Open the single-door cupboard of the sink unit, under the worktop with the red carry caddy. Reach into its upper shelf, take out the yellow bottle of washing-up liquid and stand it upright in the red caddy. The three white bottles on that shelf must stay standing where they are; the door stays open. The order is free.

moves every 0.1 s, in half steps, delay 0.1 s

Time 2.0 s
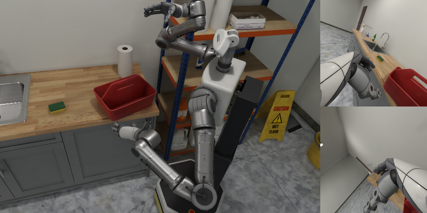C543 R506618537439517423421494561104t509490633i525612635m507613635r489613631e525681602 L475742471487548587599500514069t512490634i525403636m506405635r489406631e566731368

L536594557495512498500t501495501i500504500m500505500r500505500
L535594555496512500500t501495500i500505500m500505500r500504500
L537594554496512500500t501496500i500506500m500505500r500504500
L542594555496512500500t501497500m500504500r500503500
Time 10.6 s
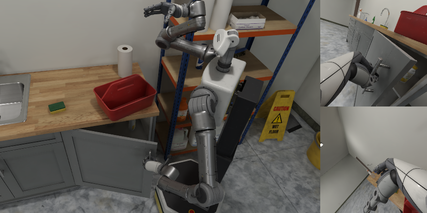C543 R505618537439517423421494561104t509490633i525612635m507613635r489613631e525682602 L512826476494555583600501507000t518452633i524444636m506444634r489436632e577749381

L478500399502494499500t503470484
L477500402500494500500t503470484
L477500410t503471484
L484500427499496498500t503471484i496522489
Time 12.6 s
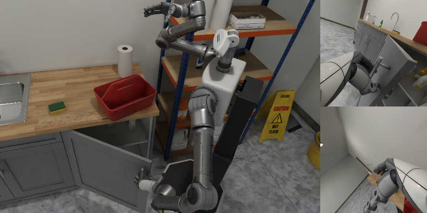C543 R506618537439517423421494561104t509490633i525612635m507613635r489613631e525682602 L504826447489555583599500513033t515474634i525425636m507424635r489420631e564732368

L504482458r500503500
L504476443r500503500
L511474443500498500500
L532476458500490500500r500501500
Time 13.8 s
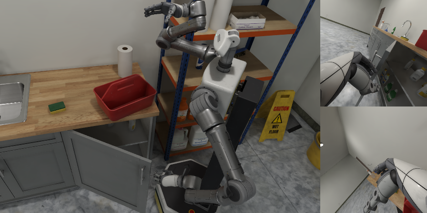C543 R506618538439517423421494561104t509490633i525612635m507613635r489613631e525682603 L530818451467556576592500540032t515474634i524426635m507425635r489425631e605729376

L523490592
L521492573
L516492554
L510496526
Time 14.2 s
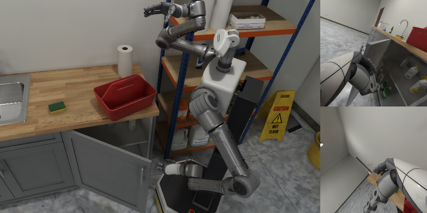C543 R506618538439517423421494561104t509490633i525612635m507613635r489613631e525682602 L534817467467556576592500540032t515474634i524426635m507425635r489425631e617737389

L503498509
hold
hold
L486490514501500502500
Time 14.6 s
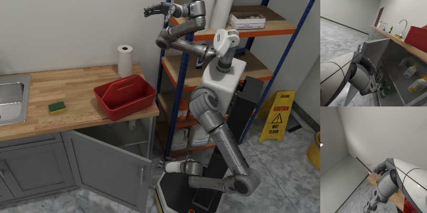C543 R505618537439517423421494561104t509490633i525612635m507613635r489613631e525682602 L535817470467556576592500539032t515474634i524426635m507425635r489425631e619738391

L468482529503498501500
L451476546503496501500
L442472551
L436470545501494502500
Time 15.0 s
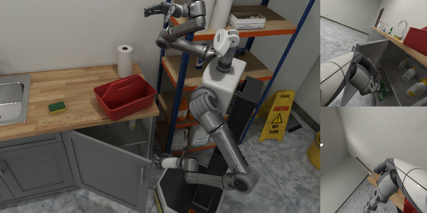C543 R506618537439517423421494561104t509490633i525612635m507613635r489613631e525682602 L527814476466554577591500541032t515474634i524426635m507425635r489425631e621742397

L438474527
L447484496500494500500
L457492469
L466498453500496500500
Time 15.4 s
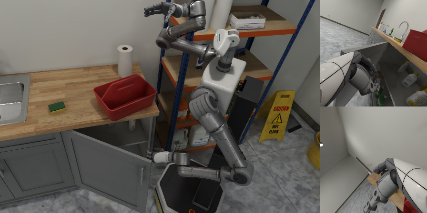C543 R506618538439517423421494561104t509490633i525612635m507613635r489613631e525682602 L514809480463554576590500544032t515474634i525426635m507425635r489425631e624751411

L467500446499496503500
L464500443499496503500
L459500441500496500500
L450500433499494498500
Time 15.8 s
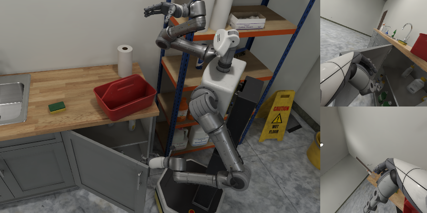C543 R506618537439517423421494561104t509490633i525612635m507613635r489613631e525682602 L507809469461554575589500546032t515474634i525426635m507425635r489425631e618751404

L441498426498494501500
L434498424498494501500
L429498424498492501500
L425500425499492498500
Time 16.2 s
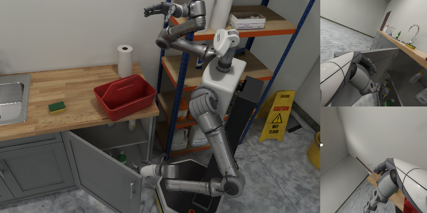C543 R506618537439517423421494561104t509490633i525612635m507613635r489613631e525682602 L494810454459554573587500549032t515474634i525426635m507425635r489425631e609750395

L422498429497492499500
R505498502 L415496431498492501500
L414498434498492501500
L413498438498492501500
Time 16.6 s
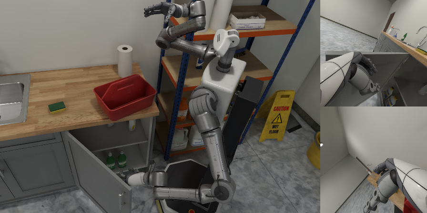C543 R506618538439517423421494561104t509490633i525612635m507613635r489613631e525682602 L477809439455555571584500554032t515474634i525426635m507425635r489425631e596750388

L416498446497492499500
L417498454497492499500
L420498462498492501500
L424498466498492501500
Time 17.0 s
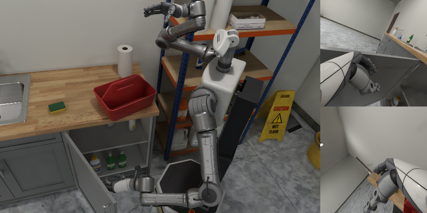C543 R506618537439517423421494561104t509490633i525612635m507613635r489613631e525682602 L458810428452556568582500558032t515474634i525426635m507425635r489425631e581751383

L430498473498492501500
L441498479
L449498483497494499500
L451498484
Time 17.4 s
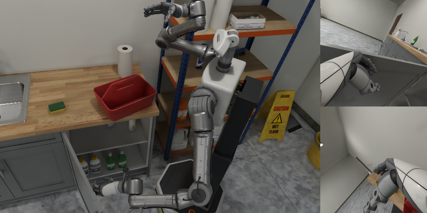C543 R506618537439517423421494561104t509490633i525612635m507613635r489613631e525682602 L444809423449556566579500561032t515474634i525426635m507425635r489425631e569754384

L455500487500494500500
L453498488
L453498488498496501500
L453496490497496499500
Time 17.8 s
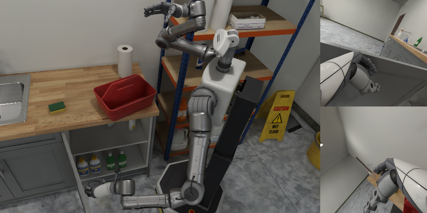C543 R506618538439517423421494561104t509490633i525612635m507613635r489613631e525681602 L434810420448556564578500563032t515474634i525426635m507426635r489425631e561756386

L463498492499494498500
L479498495
hold
hold
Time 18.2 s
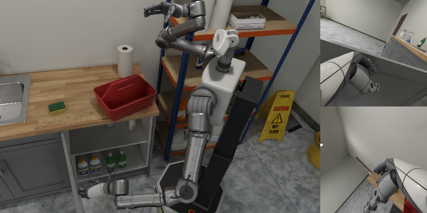C543 R505618538439517423421494561104t509490633i525612635m507613635r489613631e525681602 L427810418446557563576499565032t515474634i525426635m507425635r489425631e556759390

hold
hold
L521498511t500501500i500498500m500499500r500498500
L541498525502500499500t500502500m500498500r500497500
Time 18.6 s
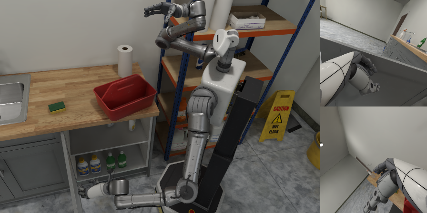C543 R506618537439517423421494561104t509490633i525612635m507613635r489613631e525681602 L427810418446557562576500565032t515474634i525426635m507425635r489425631e556759390

L560502546509500497500t499505500i500495500m500495500r500495500
L562504564520500490500t500502500i500498500m500498500r500499500
L548512584534502483500t499504500i500496500m500496500r500497500
L528518598546502474500t500501500i500499500m500499500r500499500e503528544
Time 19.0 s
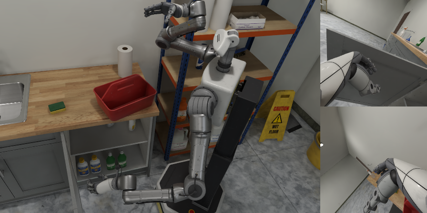C543 R506618538439517423421494561104t509490633i525612635m507613635r489613631e525681602 L438811429449553567575490565039t514477634i525422635m507421635r489421631e567765398

L511520605555502469500t499504500i500496500m500496500r500495500e481530546
L505522607558500466500t500501500i500499500m500499500r500498500
L505520607557500464500t499504500i500496500m500496500r500496500
L508520608558500460500t499507500i500494500m500494500r500494500
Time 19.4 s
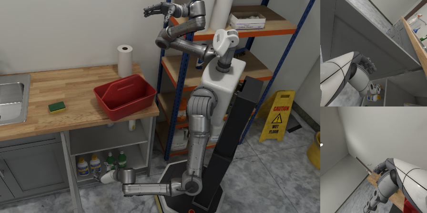C543 R505618537439517423421494561104t509490633i525612635m507613635r489613631e525682602 L441815451458533585569451553045t514480634i525418635m507418635r489417631e565771407

L513518604556500456500t498510500i500490500m500491500r500491500
L517516603554498450500t499509500i500491500m500491500r500491500e466518547
L520516599551498447500e466516547
L521514597549498443500e465514543
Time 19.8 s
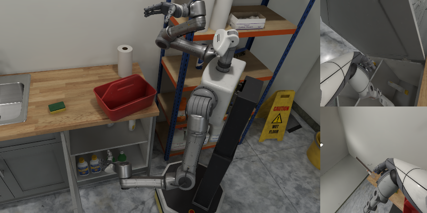C543 R506618537439517423421494561104t509490633i525612635m507613635r489613631e525681602 L443818473464510593545415526066t512490634i525408635m507408635r489407631e559776416

L524514589546498440500e463512537
L526514582542498440500e464508537
L528512577538498437500e464506535
L529512572536498436500
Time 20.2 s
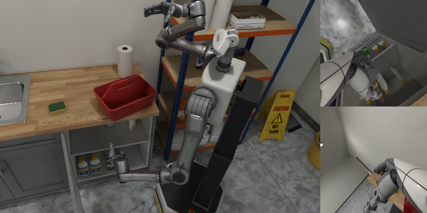C543 R506618537439517423421494561104t509490633i525612635m507613635r489613631e525681602 L448820491463494593505400496069t512491634i525407635m507407635r489406631e553778424

L527512562531498433500
L527512556527498430500
L526510548523498430500
L527510543520498428500
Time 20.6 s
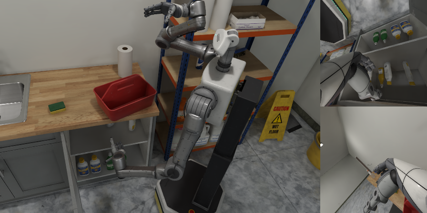C543 R506618537439517423421494561104t509490633i525612635m507613635r489613631e525681602 L453823504457493590458413473069t512491634i525407635m507407635r489406631e546779431

L523508534516498428500
L519506529513496427500e460498530
L514506520512494427500
L512506515509494426500
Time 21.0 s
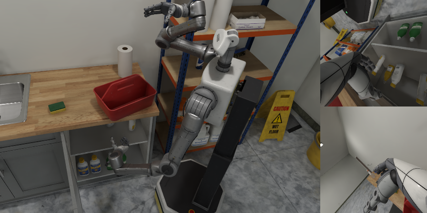C543 R506618537439517423421494561104t509490633i525612635m507613635r489613631e525681602 L457826510454506588423449463069t512491634i525407635m507407635r489406631e539779435

L507502508506496430500
L503502503504496437500
L503500501503496450500
L501500502501498463500
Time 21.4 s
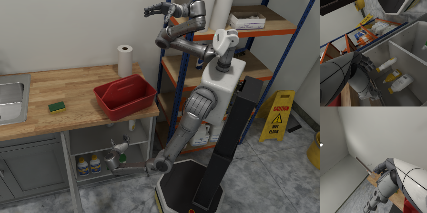C543 R506618537439517423421494561104t509490633i525612635m507613635r489613631e525681602 L458827512457523587410492458069t512491634i525407635m507407635r489406631e532777439

L503498501499498481500
hold
L502498499500500500500
hold
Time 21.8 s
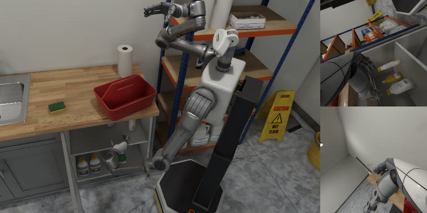C543 R506618537439517423421494561104t509490633i525612635m507613635r489613631e525681602 L458828512460529587410503457069t512491634i525407635m507407635r489406631e529777440

hold
hold
Lt499502500i499497500m499505498r500501500
Lt499508501i497490501m498524489r499517496
Lt498514500i494488501m499539470r499542477
